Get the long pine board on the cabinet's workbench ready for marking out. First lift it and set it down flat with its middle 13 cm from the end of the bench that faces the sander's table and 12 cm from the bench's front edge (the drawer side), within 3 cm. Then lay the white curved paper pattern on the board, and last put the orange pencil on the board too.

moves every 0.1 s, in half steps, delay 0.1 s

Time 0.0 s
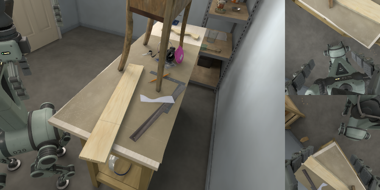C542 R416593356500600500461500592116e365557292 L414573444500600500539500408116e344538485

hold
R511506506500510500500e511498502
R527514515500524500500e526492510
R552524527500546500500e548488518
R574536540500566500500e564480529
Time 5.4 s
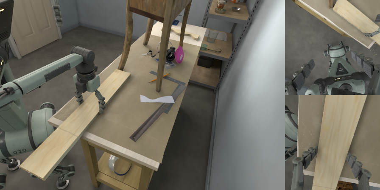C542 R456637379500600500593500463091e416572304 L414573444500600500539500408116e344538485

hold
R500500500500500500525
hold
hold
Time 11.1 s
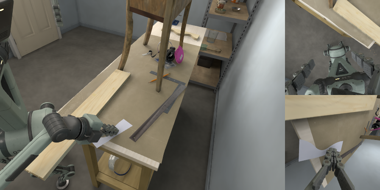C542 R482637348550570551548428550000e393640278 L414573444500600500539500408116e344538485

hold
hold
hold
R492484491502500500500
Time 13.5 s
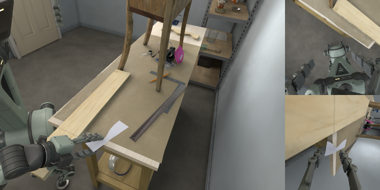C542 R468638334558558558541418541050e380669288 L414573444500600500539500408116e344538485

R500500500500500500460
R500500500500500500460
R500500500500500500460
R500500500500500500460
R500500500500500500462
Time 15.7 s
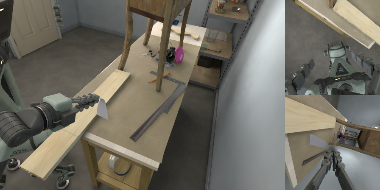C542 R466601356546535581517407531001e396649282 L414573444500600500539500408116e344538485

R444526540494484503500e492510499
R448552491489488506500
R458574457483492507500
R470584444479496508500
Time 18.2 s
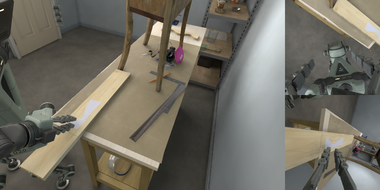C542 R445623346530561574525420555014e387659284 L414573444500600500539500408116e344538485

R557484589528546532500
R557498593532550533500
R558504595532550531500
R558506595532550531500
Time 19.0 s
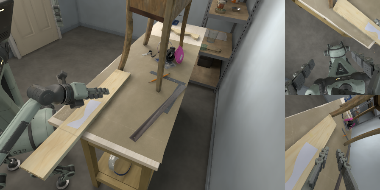C542 R469619383555551566576437485026e398625277 L414573444500600500539500408116e344538485

R551506580529544527500e552334554
R551508580527542528500e567370578
R558512585527542528500e576394598
R571514591530544529500e580412618
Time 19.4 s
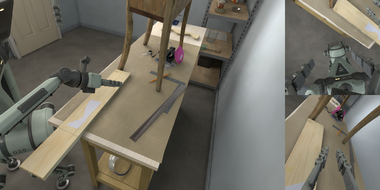C542 R481620401565552556576460448026e410590288 L414573444500600500539500408116e344538485

R582518595529542527500e580436628
R591524589525538524500e575462627
R593526577520532519500
R588528562515524514500
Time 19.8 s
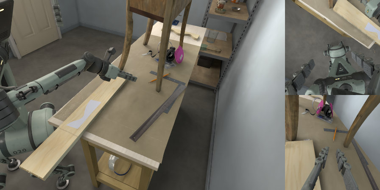C542 R498624421570556545561488421026e427574315 L414573444500600500539500408116e344538485

R575524548512516510500
R557518533509508506500
R533512516504504501500
R515504505502502500500
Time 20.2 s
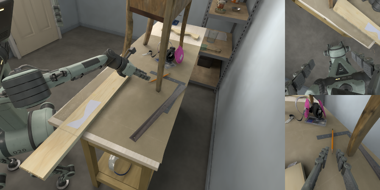C542 R515629432570559540550500413026e435575332 L414573444500600500539500408116e344538485

hold
hold
hold
hold
R509508505
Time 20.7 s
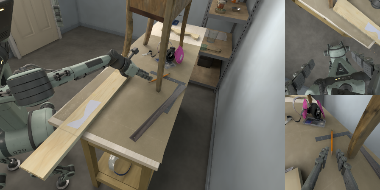C542 R516629433570559540549501413026e436575334 L414573444500600500539500408116e344538485

R521516513
R529524517498500500500
R532526519
R523524514e514520522
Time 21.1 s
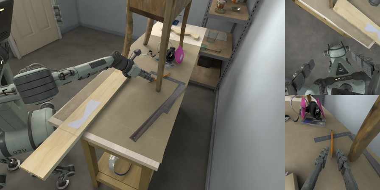C542 R520632435570559540549500413026e438577338 L414573444500600500539500408116e344538485

R514520508500502500500e512520510
R507510503e504510501
R500504500
hold
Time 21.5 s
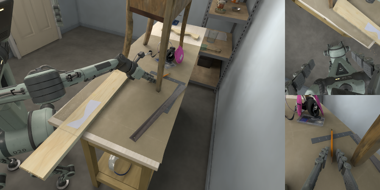C542 R524636437570559539549500413026e440580341 L414573444500600500539500408116e344538485

R500502500500500500474
hold
hold
R500502500
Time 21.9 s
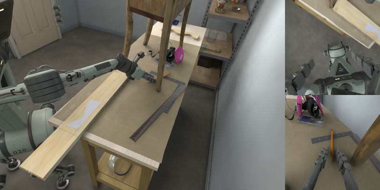C542 R524636437571559539549500413025e440580341 L414573444500600500539500408116e344538485

hold
hold
hold
hold
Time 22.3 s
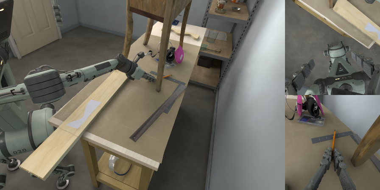C542 R524636437570559539549500413006e440580341 L414573444500600500539500408116e344538485

R495482495
R486462490
R464448482500496500500
R444448469500492500500
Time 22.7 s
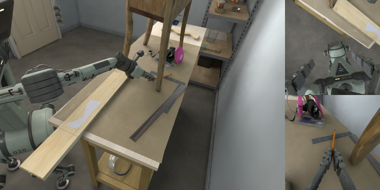C542 R522632436571559539549500413006e439578339 L414573444500600500539500408116e344538485

R426464458500486500500
R415482454500482500500
R409494455500476500500e463516405
R409498457498470502500e463530405
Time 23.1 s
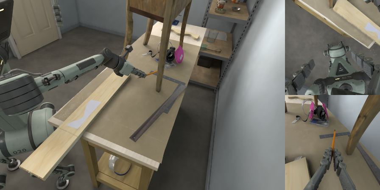C542 R507624428567558546557500418006e431575323 L414573444500600500539500408116e344538485

R414500460498466502500
R421500465500464502500
R428504472500464500500
R432506473500464500500
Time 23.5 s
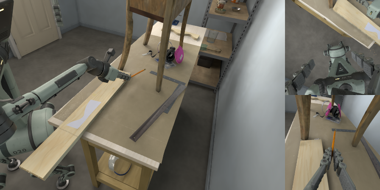C542 R488624419554559560575500433006e423582304 L414573444500600500539500408116e344538485

R433506475500464502500
R437506477500466502500
R450518482500472500500
R467532488500482500500
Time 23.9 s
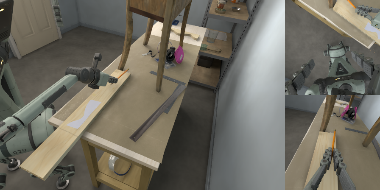C542 R474625413537559572589500455006e416592292 L414573444500600500539500408116e344538485

R484532493500490500500
R496524499
R500514500
hold
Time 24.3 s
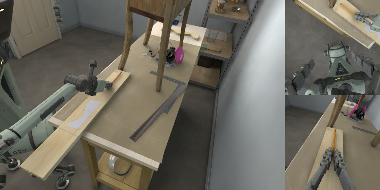C542 R469631412530558575593500463006e414597289 L414573444500600500539500408116e344538485

hold
R500500500
R500500500498500500519
hold
hold
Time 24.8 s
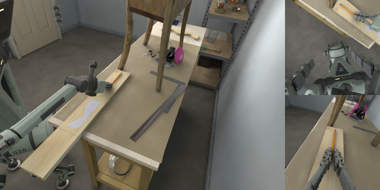C542 R469632412530559575593500463006e414597289 L414573444500600500539500408116e344538485

hold
hold
hold
R498498500
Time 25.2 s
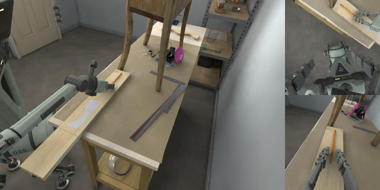C542 R469632412530559575593500463025e414597289 L414573444500600500539500408116e344538485

R498482498
R493460495
R483436485e485504486
R473422474e481510483
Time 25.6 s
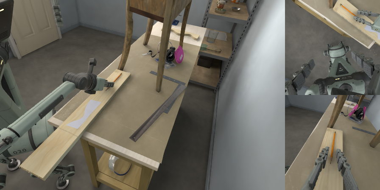C542 R469627411530559575593500463025e414596288 L414573444500600500539500408116e344538485

R463424466
R461432464
R468448471
R478468480
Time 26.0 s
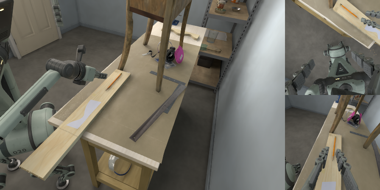C542 R461611404530559575593499463025e408599284 L414573444500600500539500408116e344538485

R490484490
hold
hold
hold
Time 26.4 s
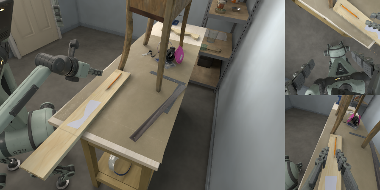C542 R458607401530559575593499463025e407600283 L414573444500600500539500408116e344538485

hold
hold
hold
hold
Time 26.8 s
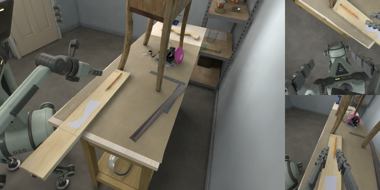C542 R458607401530559575593500463025e407600283 L414573444500600500539500408116e344538485

hold
hold
hold
hold
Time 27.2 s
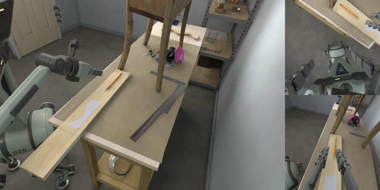C542 R458607401530559575593500463025e407600283 L414573444500600500539500408116e344538485

done
